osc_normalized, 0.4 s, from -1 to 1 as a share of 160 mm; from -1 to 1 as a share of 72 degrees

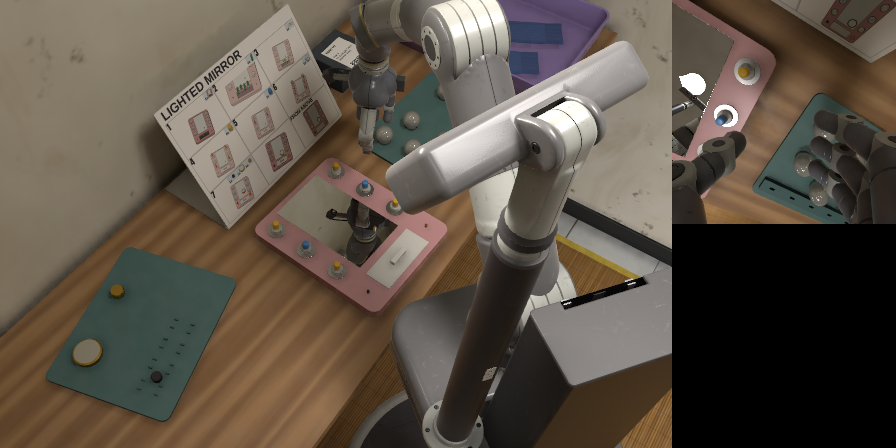R 645 25 127, 0 -1 -100, 87 -49 1, 68, tips 0 -53 176, 30 39 178, 0 38 178, -30 40 178. Base. Camera -357 431 1270, 55 -18 -81, -31 -95 0

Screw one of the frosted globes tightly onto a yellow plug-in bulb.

[0.271, -0.288, -0.022, 0.007, 0.004, 0.360, 0.23, 0.000, 0.017, 0.000, 0.000, -0.010, 0.000, 0.000, -0.007, 0.000, 0.000, -0.012, 0.001, 0.000, 0.000, 0.000]
